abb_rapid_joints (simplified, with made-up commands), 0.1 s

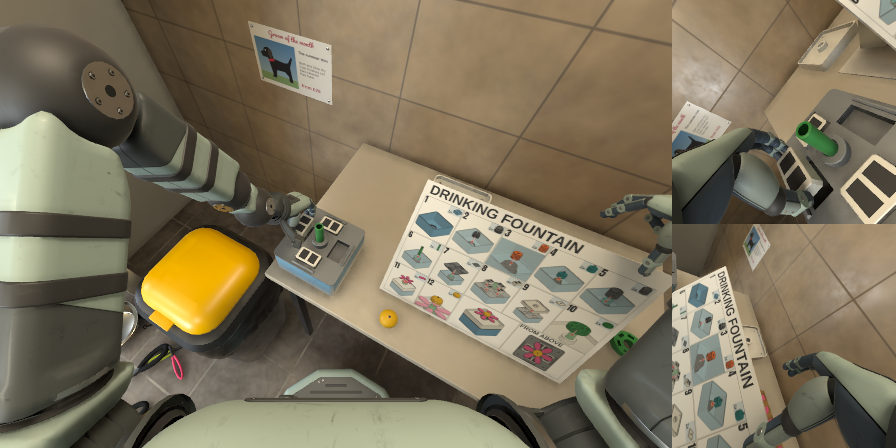R joints 151 5 -80 126 -67 -12 -41, 342 -448 315, 1 0 -100, 100 0 1, 81, tips 13 -11 103, 20 89 104, 5 90 105, -8 34 56. L joints 127 0 12 113 -6 20 -27, 498 81 120, 1 0 -100, -86 50 -1, 50, tips 13 -8 105, 20 -70 105, 5 -70 105, -8 -36 47. Torso joints 781. Base. Head 0 57. Camera 124 -1 700, 54 0 -84, 0 -100 0
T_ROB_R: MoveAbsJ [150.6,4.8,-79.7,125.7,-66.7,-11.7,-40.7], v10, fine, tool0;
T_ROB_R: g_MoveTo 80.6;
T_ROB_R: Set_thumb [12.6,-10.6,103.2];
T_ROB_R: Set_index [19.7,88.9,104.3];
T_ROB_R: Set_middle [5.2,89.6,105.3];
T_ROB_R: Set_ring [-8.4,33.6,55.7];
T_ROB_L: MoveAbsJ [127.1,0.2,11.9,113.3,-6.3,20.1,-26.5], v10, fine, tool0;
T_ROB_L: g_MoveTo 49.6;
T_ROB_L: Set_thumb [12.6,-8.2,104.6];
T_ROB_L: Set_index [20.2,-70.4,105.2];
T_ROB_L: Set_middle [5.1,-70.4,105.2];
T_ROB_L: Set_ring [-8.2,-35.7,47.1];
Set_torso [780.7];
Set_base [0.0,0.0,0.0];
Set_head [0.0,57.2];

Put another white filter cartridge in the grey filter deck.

T_ROB_R: Set_thumb [12.5,-10.3,103.3];
T_ROB_R: Set_index [19.3,89.0,104.3];
T_ROB_R: Set_middle [4.8,89.6,105.3];
T_ROB_R: Set_ring [-8.5,33.9,55.5];
T_ROB_L: MoveAbsJ [126.3,-0.5,11.8,112.7,-5.8,20.1,-26.9], v40, fine, tool0;
T_ROB_L: g_MoveTo 35.2;
T_ROB_L: Set_thumb [13.5,-26.4,102.5];
T_ROB_L: Set_index [18.8,-61.4,105.1];
T_ROB_L: Set_middle [5.5,-61.4,104.0];
T_ROB_L: Set_ring [-8.2,-35.2,47.5];
Set_base [0.1,-0.2,0.0];
Set_head [-0.2,57.1];
